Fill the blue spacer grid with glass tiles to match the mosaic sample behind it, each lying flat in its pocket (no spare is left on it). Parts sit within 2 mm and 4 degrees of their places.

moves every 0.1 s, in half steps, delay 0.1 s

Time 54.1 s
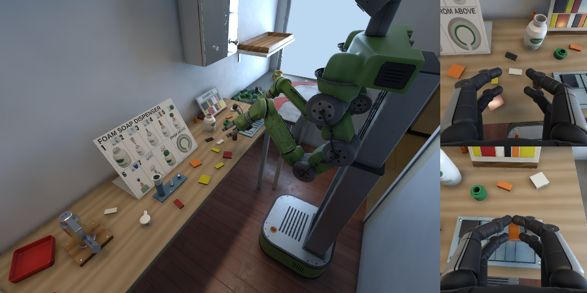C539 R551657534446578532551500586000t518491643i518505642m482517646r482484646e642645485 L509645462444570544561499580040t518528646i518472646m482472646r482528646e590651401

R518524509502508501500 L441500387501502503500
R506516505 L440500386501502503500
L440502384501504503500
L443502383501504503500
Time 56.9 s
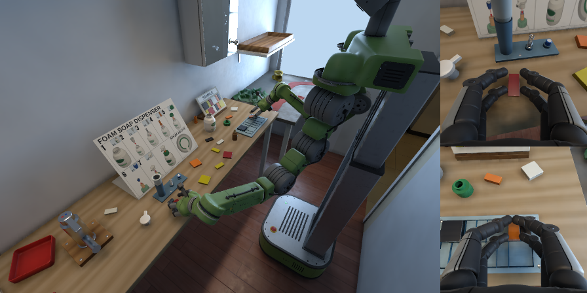C539 R551665537448578534555500583000t518491643i518505642m482517646r482484646e646649483 L455670373443562554569500572018t518517647i518483647m482482647r482520647e555645380

R499504502 Lt500491497i500513495m500514495r500484495
R496500503 Lr500485495
hold
hold
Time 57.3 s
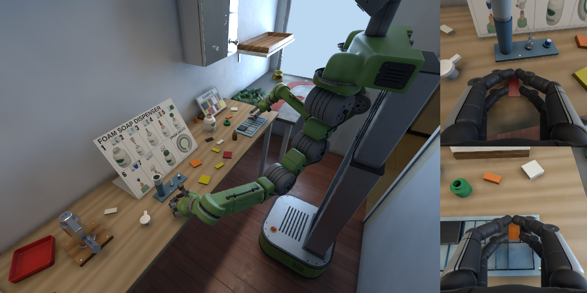C539 R551665538448578535555500583000t518491643i518505642m482517646r482484645e645649483 L455670373443562554569500572000t518509644i518495642m482485646r482518646e555645380

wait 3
Rt500499501i500501501m500490497r500510497
Rt500494502i500507503m500496499r500504499
Rt500489503i500514504m500503501r500496501
Rt500488502i500516503m500505501r500494501
Ri500511502m500505501r500494501
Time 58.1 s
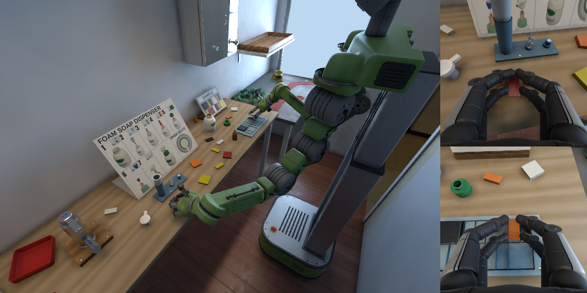C539 R551665538448578534555500584015t518483646i518514645m482519646r482482646e645649483 L455670373443562554569500572000t518509644i518495642m482485646r482518646e555645380

hold
Rt500499500m500503500
hold
Rm500502500
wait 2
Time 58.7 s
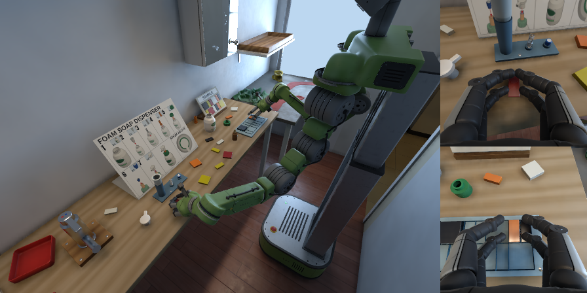C539 R550665538448578534555500584029t518477646i518522647m482523646r482477647e645649484 L455670373443562554569500572000t518509644i518495642m482485646r482518646e555645380

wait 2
R501502503
hold
R502502501
Rm500501501
hold
R502498501t500497500i500504500m500504501r500497500 L502500501
R497484505t500491500i500509500m500511500r500491500 L502484501
R489470512501498503500t500486500i500514500m500517500r500486500 L502462501
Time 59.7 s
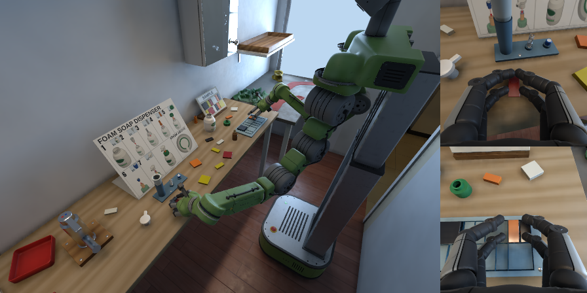C539 R551665538448578535555500584030t518477646i518523647m482523647r482477647e645649484 L455670373443562554569500572000t518509644i518495642m482485646r482518646e555645380

R474466534504492506500t500485500i500516500m500515500r500485500 L504434509500500500500
R456470559506482510500i500511500 L510420525
R442478583508472515500 L523418557500498500500
R434488599509464522500 L536428588498498499500
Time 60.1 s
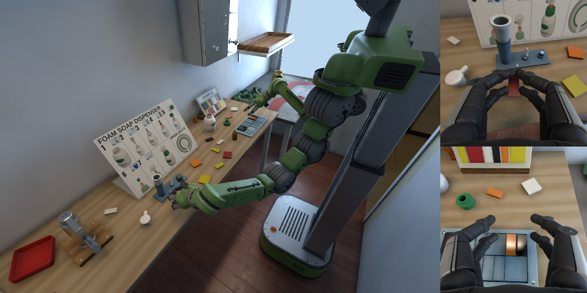C539 R544659545443575533549500587062t518460646i518539647m482540647r482461647e638648488 L456658375443562554569500573000t518509644i518495642m482484646r482517646e554643380

R438498608509458527500 L548448608499498497500
R446506605510456530500 L554464613499498497500
R464520583506462528500 L559476613499498497500
R481532555504472522500e490498533 L561482612499498497500e557520547
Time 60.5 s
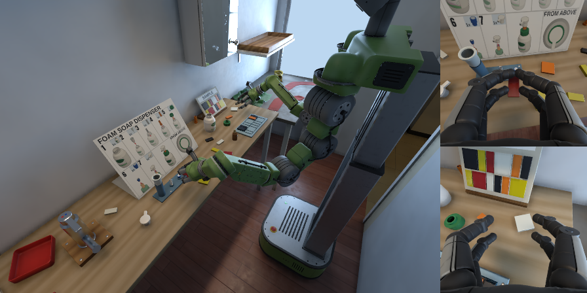C539 R529658566423562516521501598065t518459646i518540647m482541647r482460647e626647503 L465646397442564551567501574000t518509644i518495642m482484646r482517646e563644391

R491536527503484513500 L563486613501498498500e558520541
R495534506502494505500 L566490613501498498500e560516536
R497520496 L566494613499498497500
L567496611499498497500
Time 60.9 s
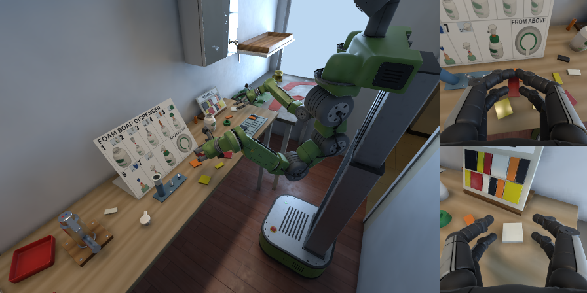C539 R526665574416553506507500600065t518459646i518540647m482541647r482460647e624647510 L479643422442565549565501576000t518509644i518495642m482484646r482517646e576648400

L567496611499498497500
L568498609499496497500
L568498609499496497500
L568500609499498497500
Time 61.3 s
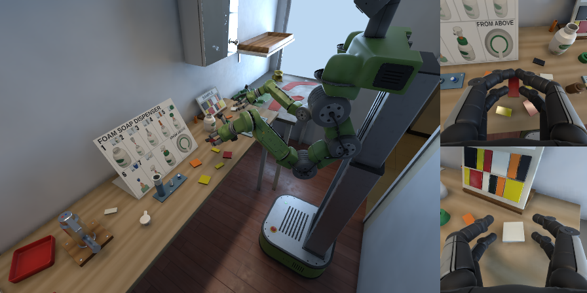C539 R526666573415553506507500600065t518459646i518540647m482541647r482460647e625648509 L493642446441567546562501578000t518509644i518495642m482484646r482517646e588649402

L570502608499498497500
L571502606
L573502607501498498500
L573504607500498496500
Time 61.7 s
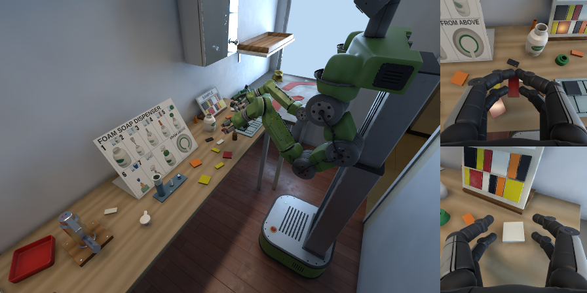C539 R526666573415553506507500600065t518459646i518540647m482541647r482460647e624648509 L508642469441568543560501580000t518509644i518495642m482484646r482517646e589648402

L574506605500498496500
L574508605499498497500
L577512605499498497500
L578516603499498497500
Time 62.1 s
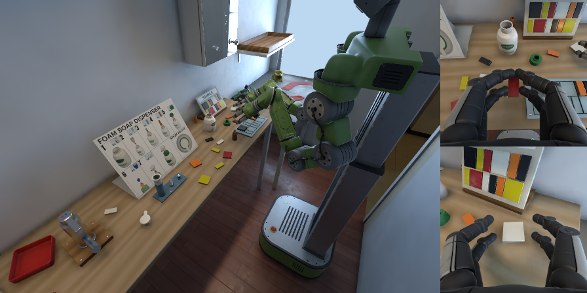C539 R526666573415553506507500600065t518459646i518540647m482541647r482460647e625648509 L524644493441570541557501582000t518509644i518495642m482484646r482517646e585646411

L576526597499498497500
L571538588499498497500
L552554565
R501500498 L530564538501500498500
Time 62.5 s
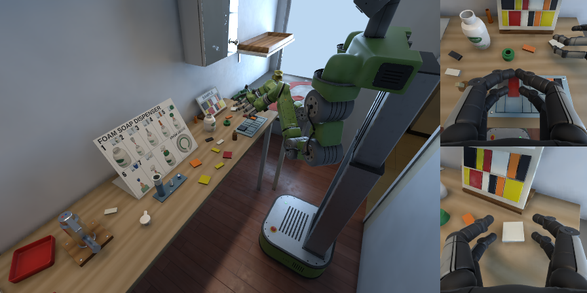C539 R526666574415553506507500600065t518459646i518540647m482541647r482460647e625648509 L540650514441572538555501583000t518509644i518495642m482484646r482517646e586643425

L510556516
L500538504
L498520499
hold
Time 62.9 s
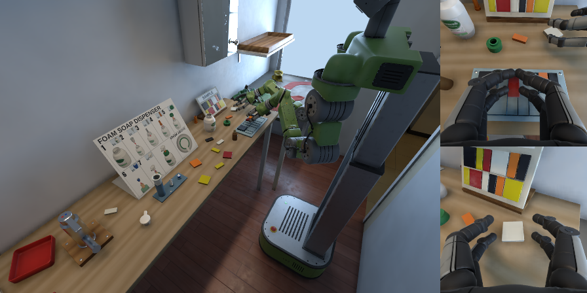C539 R526666574415553506507500600065t518459646i518540647m482541647r482460647e625648509 L544661520441572538555501584000t518509644i518495642m482484646r482517646e587645426

R501498498
hold
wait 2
R500498496
R500496496
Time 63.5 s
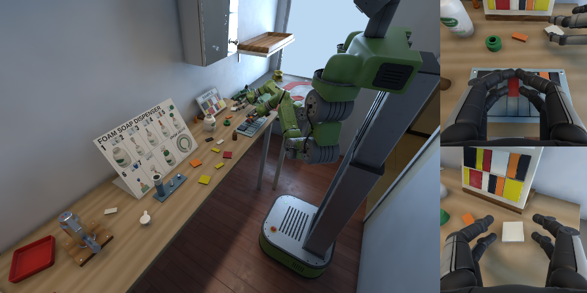C539 R526666574415553506507500600065t518459646i518540647m482541647r482460647e625648509 L544662520442572538555501583000t518509644i518495642m482484646r482517646e587646425

hold
hold
hold
R491516495t500506500i500494500m500495500r500506500e498492499 L489514503501500498500e496490498
R484530496t500511500i500489500m500489500r500511500 L480526508e494492499
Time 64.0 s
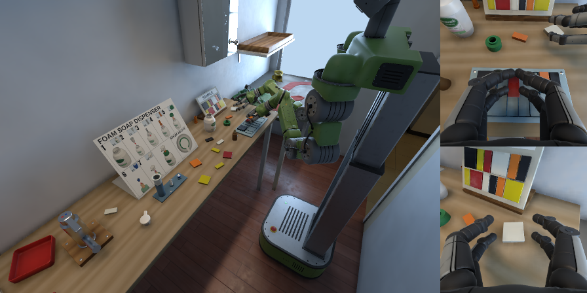C539 R526665573415553506507500600065t518459646i518540647m482541647r482460647e625648509 L544662520442572538555501583000t518509644i518495642m482484646r482517646e587646425

R487526498t500512500i500488500m500488500r500512500e495498502 L484524505501500498500e496502500
R496516498t500512500i500488500m500488500r500512500 L493518501
Rt500501500i500497499m500497499r500503499 L498508499
Rt500502499i500495498m500493498r500506498 L500506500
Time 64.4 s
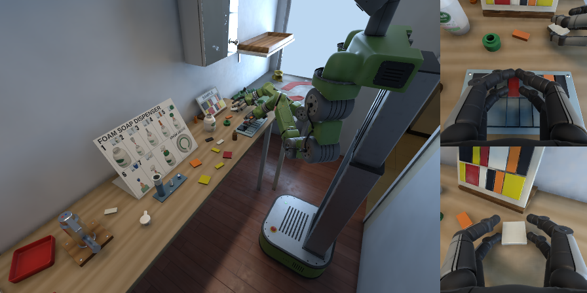C539 R523670574415553506507500600041t518472647i518529647m482531647r482470647e624647509 L540667522443573538555500584000t518509644i518495642m482484646r482517646e586645425

Rt500504498i500492497m500488497r500511497
Rt500507498i500490498m500486497r500513497
Ri500493498r500512497
Rm500487497
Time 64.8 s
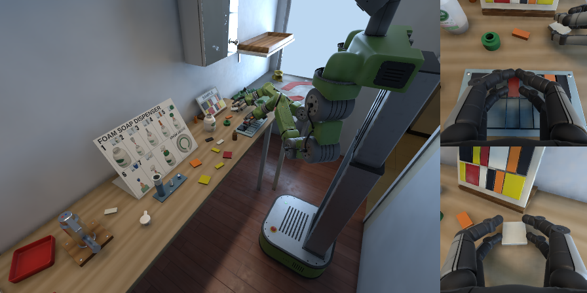C539 R523670573415553506507500600028t518477645i518520644m482530646r482472646e624647509 L540668522443573538555500584000t518509644i518495642m482484646r482517646e586645426

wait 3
L499500497i500501500m500511496r500487496
Lt500504501i500495502m500505498r500493498
Lt500511503i500487504m500497500r500501500
Lt500513503i500484504m500494501r500505501
L499500497m500494500r500506500
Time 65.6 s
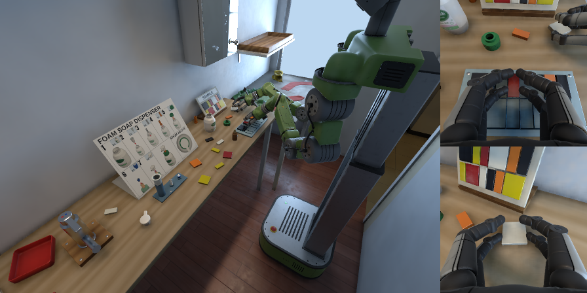C539 R523670573415553506507500600022t518479644i518517643m482530646r482472646e624647509 L540668522443573538555500583007t518513645i518490644m482483646r482518646e586645425

Li500493501
Lm500498500r500502500
hold
hold
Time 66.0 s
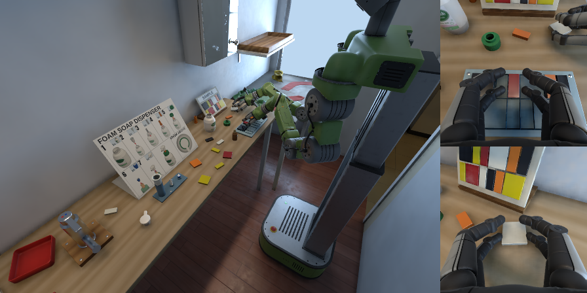C539 R523670573415553506507500600022t518479644i518517643m482530646r482472646e624647509 L540668522443573538555500584029t518522647i518478647m482477647r482523647e586645425

Lr500499500
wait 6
R502494496 L502480496500502500500
R504486497 L502464496
R502484496 L502472496
R502492496
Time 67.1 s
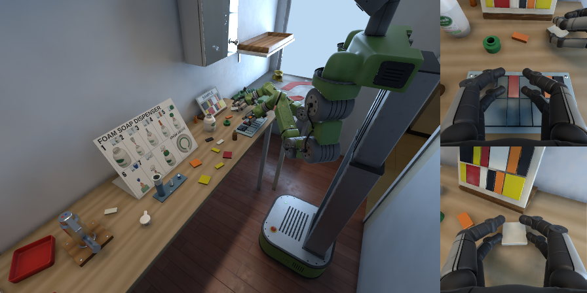C539 R523669573415553506507500600022t518479644i518517643m482530646r482472646e624647509 L540664522443573539556500583029t518522647i518478647m482477647r482522647e586645426

hold
hold
hold
R498478499500502500500 L491464486502510501500t500505500i500495500m500495500r500505500
R498458495 L481432472502522501500t500506500i500494500m500494500r500506500
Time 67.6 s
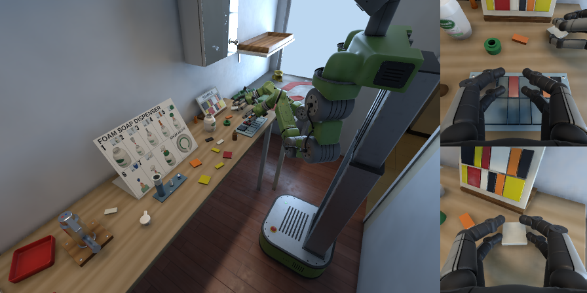C539 R524668573415553506507500600022t518479644i518517643m482530646r482472646e624647509 L540663522443573539556500583029t518522647i518478647m482477647r482522647e586644426

R499448479500508496500 L464436452502538501500
R503452463500516491500 L448458440503550504500
R510464449499520488500 L439472435504556505500
R518478439497520487500 L439482435505558503500
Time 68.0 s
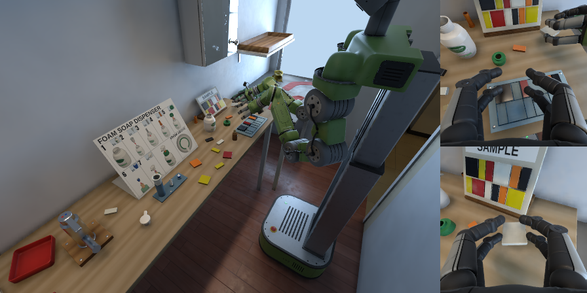C539 R524659570418556512514500599022t518479644i518517643m482530646r482472646e624645507 L533650514455571553576499565040t518528647i518472647m482472647r482528647e584644417

R525488439496520487500 L440490438504560502500
R526492441497520487500 L439494439504560502500
R527496442497520489500 L438498441505558503500e450492506
R530498441495518488500 L439500439506558501500e432490514
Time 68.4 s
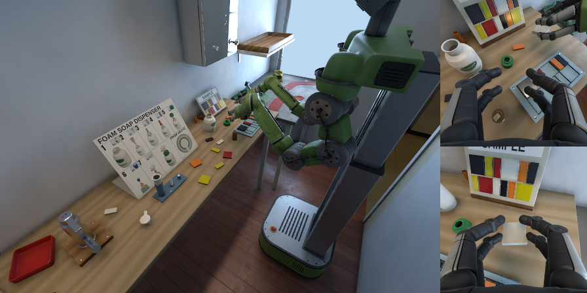C539 R529656557426564523529500596022t518479644i518517643m482530646r482472646e629645497 L520648501482569570596499526041t518528647i518472647m482471647r482528647e580644411

R530500441495518488500e524504470 L440502438504560500500
R530502441496516491500 L439502439504558500500
R534502443496516491500 L438506441505558498500
R535502444496514491500 L442510443505558498500
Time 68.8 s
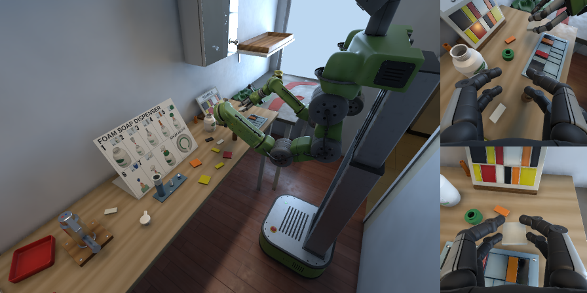C539 R535656545435570530542500591022t518479644i518517643m482530646r482472646e635646490 L507648488514565574598499482041t518528647i518472647m482471647r482528647e563640413

R535506444496514491500 L443522444505558498500
R535508449495512493500 L450536449503556499500
R533512458495510493500 L471554469501542498500
R527516469496508494500 L492566489500524500500e462486512
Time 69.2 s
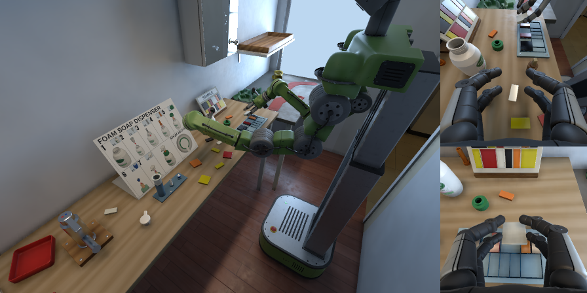C539 R543657533443574535552500585022t518479644i518517643m482530646r482472646e643645485 L495653475545562564582500442041t518528647i518472647m482471647r482528647e540626415

R519518481 L505558503500510500500e487502507
R511516492 L508540506
R504508497 L507520504499500502500
hold
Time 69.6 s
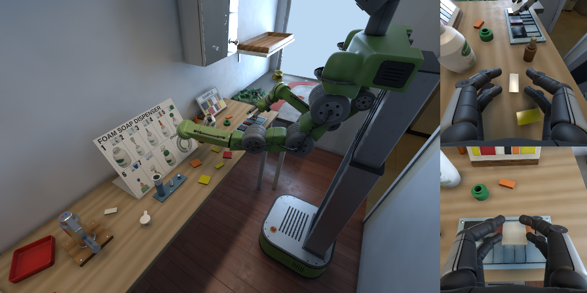C539 R547660529446576536555500583022t518479644i518517643m482530646r482472646e647645483 L494665474553561559574500433041t518528647i518472647m482471647r482528647e535625417

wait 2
R503500499
hold
R504500500 L504498502
R504500502
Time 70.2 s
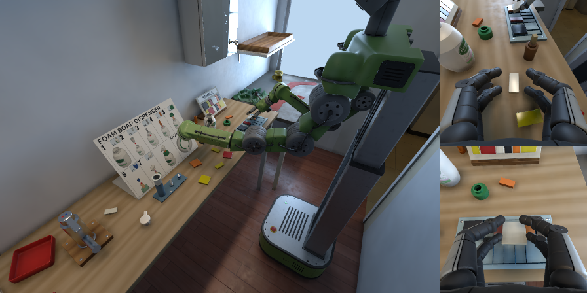C539 R547660529446576536555500583022t518479644i518517643m482530646r482472646e647645483 L494665474553561559574500433041t518528647i518472647m482471647r482528647e536626417

R504502502
L503500499
R503500499
hold
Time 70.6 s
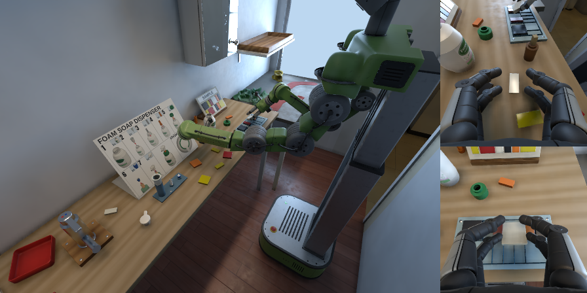C539 R547661529446576536555500584022t518479644i518517643m482530646r482472646e647645483 L495665475553561559574500433041t518528647i518472647m482471647r482528647e536626417

hold
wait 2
R494506504499500497500 L508516506t500494500i500506500m500505500r500495500
R485514508496502494500 L515530510t500488500i500511500m500511500r500489500
R485518508498502495500 L512526508t500487500i500513500m500512500r500488500
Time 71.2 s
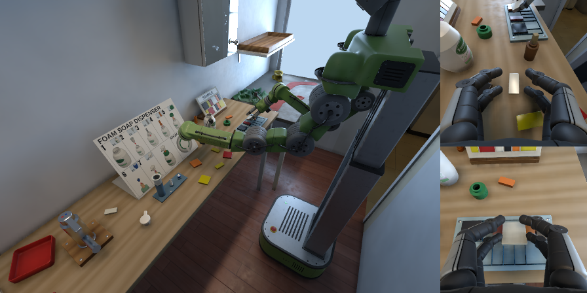C539 R546662529448577535555499583022t518479644i518517643m482530646r482472646e646645483 L496668475553561559574500433035t518525647i518474647m482473647r482526647e536627417

R493516505 L505514503t500494500i500506500m500511500r500493500
R499512502 Lt500496500i500505500m500505500r500494500
R500510500 Lt500497499i500503499m500502499r500496499
R499506502 Lt500494498i500508497m500507497r500492497
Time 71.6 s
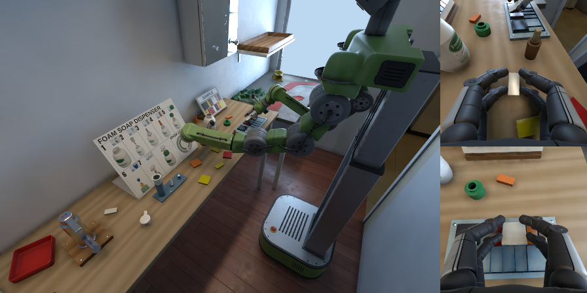C539 R544665530449579535556499583022t518479644i518517643m482530646r482472646e643645484 L496670476553561559574500433015t518515647i518484647m482483647r482518647e537629417

R496500503 Lt500500499i500501500m500504500r500496500
R498500504 Lm500504500r500495500
Lt500503501i500498501m500504500r500494500
Lt500501501m500505499r500493499
